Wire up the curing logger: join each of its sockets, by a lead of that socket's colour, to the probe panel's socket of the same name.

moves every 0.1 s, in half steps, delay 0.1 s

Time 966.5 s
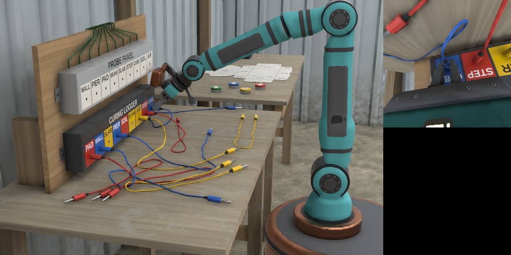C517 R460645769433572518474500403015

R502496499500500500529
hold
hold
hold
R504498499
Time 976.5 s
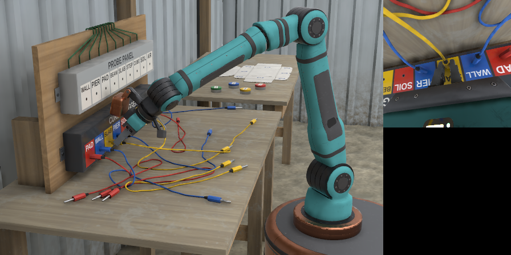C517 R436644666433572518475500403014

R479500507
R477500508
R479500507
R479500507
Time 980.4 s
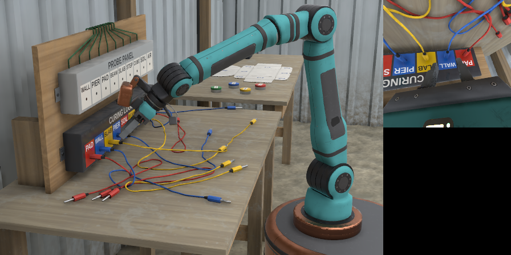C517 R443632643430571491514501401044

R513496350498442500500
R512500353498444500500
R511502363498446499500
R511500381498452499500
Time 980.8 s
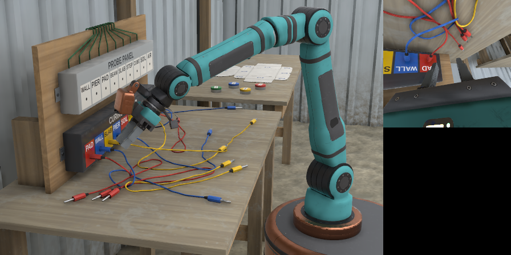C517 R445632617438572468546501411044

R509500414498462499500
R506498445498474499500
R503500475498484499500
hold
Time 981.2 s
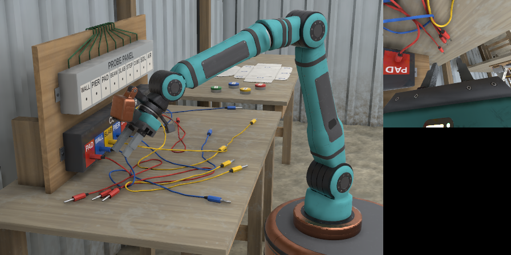C517 R446632605445572458561500421044

hold
hold
hold
R499500502500500500481
R490516500500494500500
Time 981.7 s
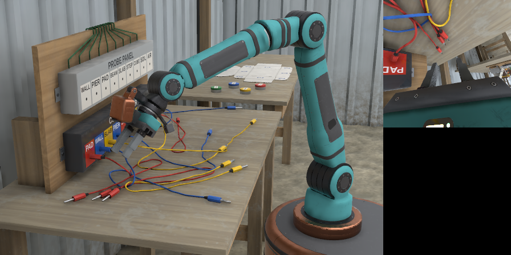C517 R446632605446572456563500422044

R478538495500488500500
R461568491500482500500
R451588487500478500500
R453586487500480500500
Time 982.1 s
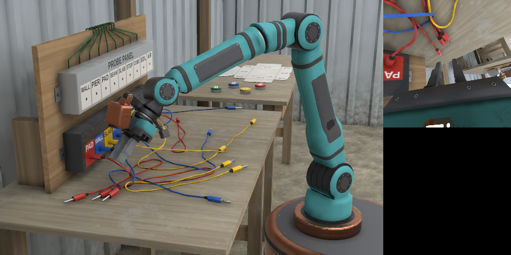C517 R442640603449572453568500427025

R462574491499486501500
R477556497
R489544500
R494534500
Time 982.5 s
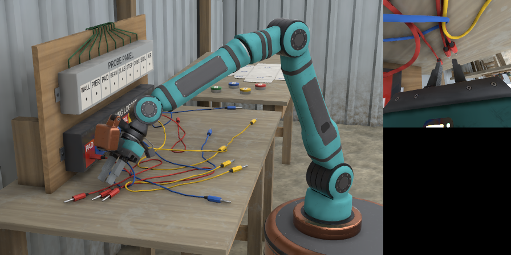C517 R435654602453572449574500433025

R497524500500500500500
R500514500
R501508501
hold
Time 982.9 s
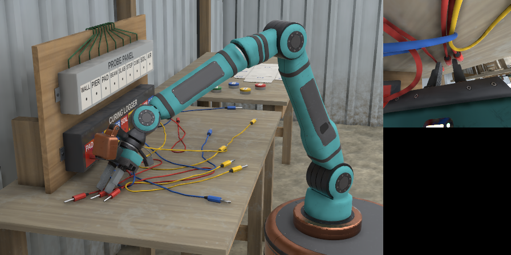C517 R434659601453572449574500433025

hold
hold
hold
hold
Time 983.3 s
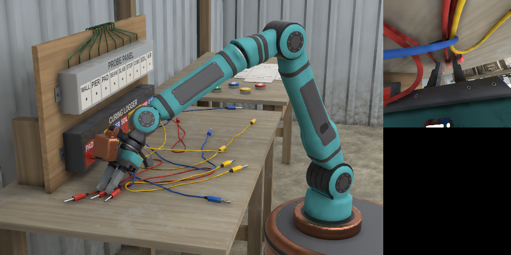C517 R434659602453572449574500433025

R503494500
hold
hold
hold
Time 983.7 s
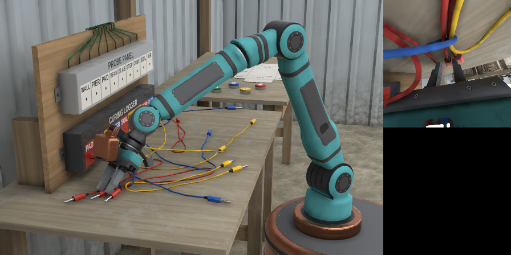C517 R434659601453572449574500433025

hold
R503496503500500500482
hold
hold
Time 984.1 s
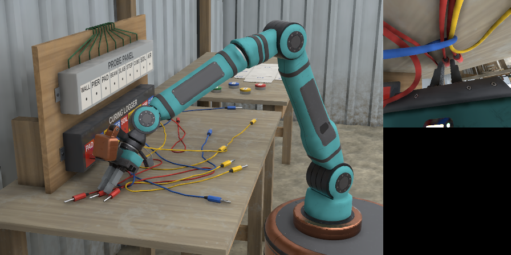C517 R434659601453572449574500433015

hold
R501494501
R503476506500504500500
R508452515499508501500
R518422538499518501500
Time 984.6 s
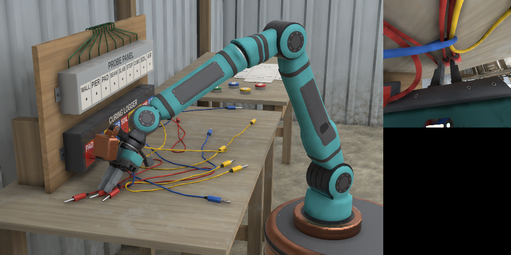C517 R434657602453572449573500432015

R529406563499528501500
R542402591499536501500
R550410611499540501500
R553420625500542503500
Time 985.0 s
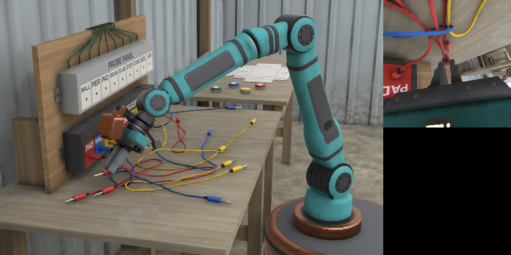C517 R440642613444571457561500421015

R554434635500544503500
R553448642501546503500
R552464648499546502500
R547482653499546502500
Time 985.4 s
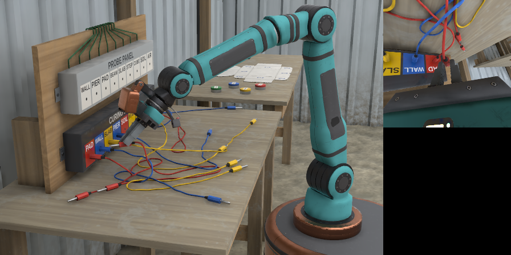C517 R449631637434570473538500407015

R541500656501546503500
R536516656501546502500
R531530656502546502500
R525540657502546500500
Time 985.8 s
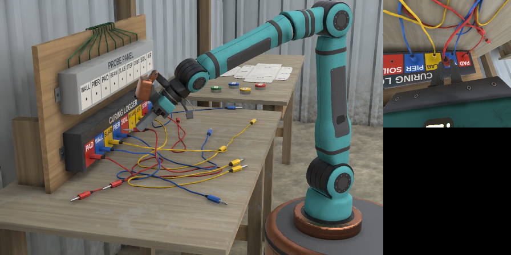C517 R456631664427568491511499401015

R516548654502546500500
R499548640502542500500
R481544617502536500500
R470534582502526500500
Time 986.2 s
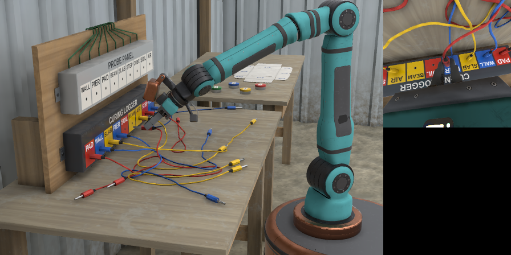C517 R458639689427568511485499401015

R467522553502518500500
R477510526
R488502509
R497498503
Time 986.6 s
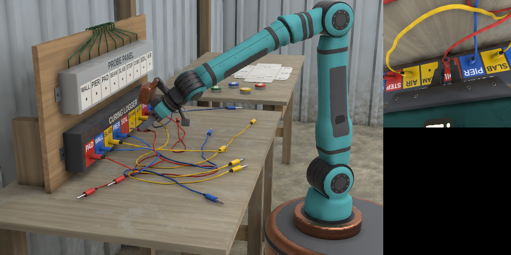C517 R453643698429568519474500403015

hold
R501498502
hold
hold
hold
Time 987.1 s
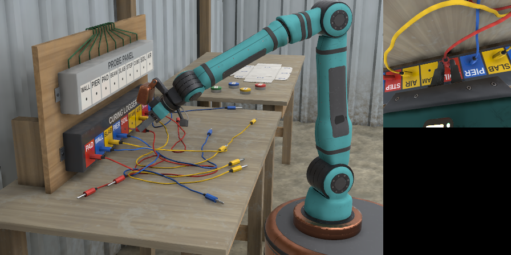C517 R452643698429568519475500403015

hold
R498496501499494496500
R494496502498486492500
R491496504498486492500
R489498507
R489498504
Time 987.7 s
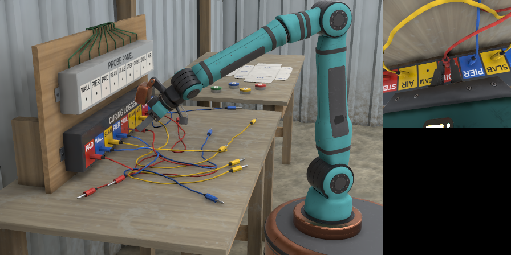C517 R451643699431571514481500402015

R489498504
R489498504
R489496504
R489498504
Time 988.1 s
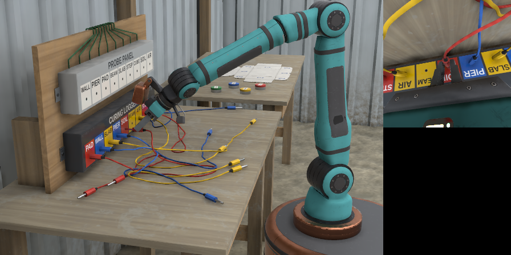C517 R449643699431571513481500402015

R489498506
R489498506
R489496506
R489498504
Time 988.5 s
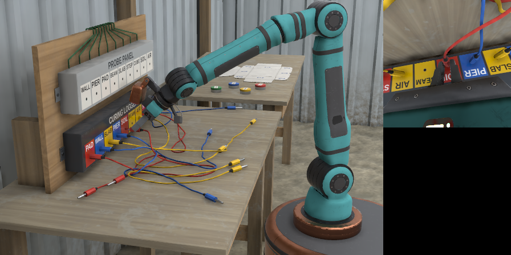C517 R446643700431571513481500402015

R485498505
R485498505
R487498505
R485498505
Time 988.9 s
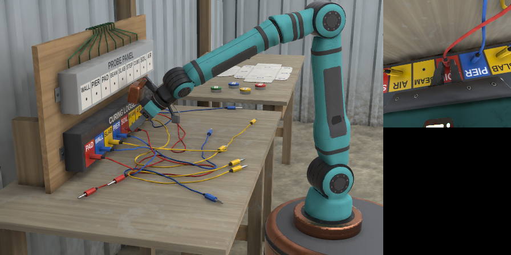C517 R445643700431571514481500402015

R481500506
R479500506
R477500508
R481500508
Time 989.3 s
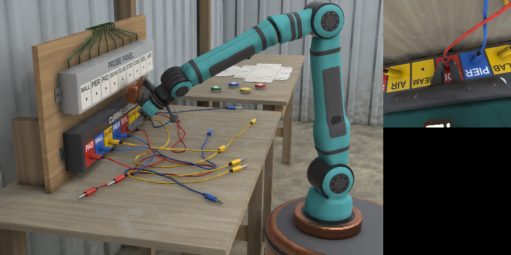C517 R443643701431572513481500402015

R479498508
R481498508
hold
R485498505
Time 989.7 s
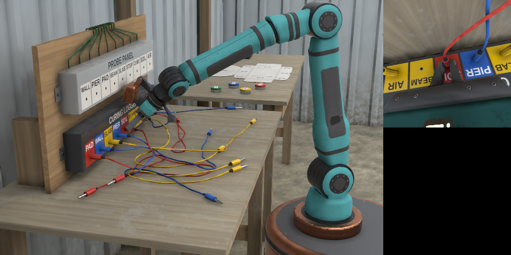C517 R441643701432572513481500402015

hold
R485498505
hold
hold
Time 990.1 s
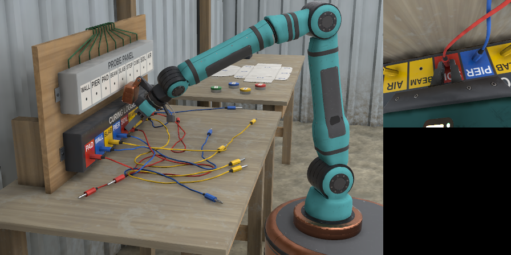C517 R441643701432572513481500402015

R487498507
R489498506
R493498505
hold
hold
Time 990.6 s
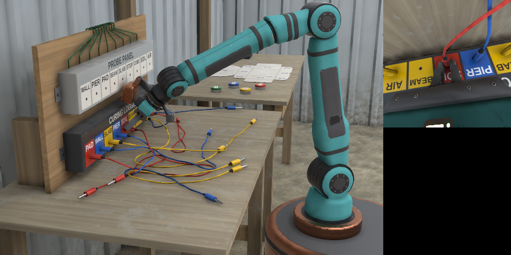C517 R440643701432572513481500402015

R498496502
R502496502
hold
hold
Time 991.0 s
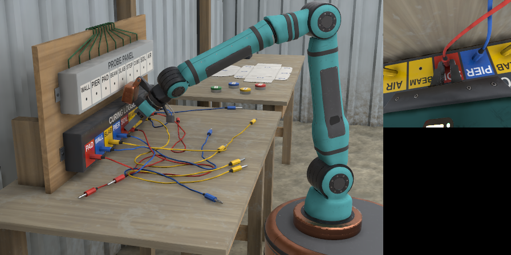C517 R440643701431571513481500402015

hold
R503498504500500502529
hold
hold
